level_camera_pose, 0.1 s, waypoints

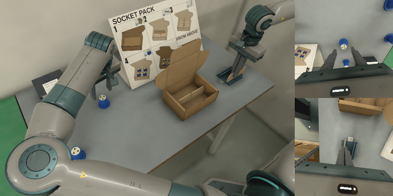R 380 640 654, 0 100 0, -57 0 82, 2. L -175 613 525, -17 97 19, -75 0 -66, 61. Base. Camera 694, 0 78 63, 100 0 0
R595660414500600500443500582002 L456653381483597519425500434061 B500500500

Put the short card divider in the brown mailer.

R595648414500600500443500582000
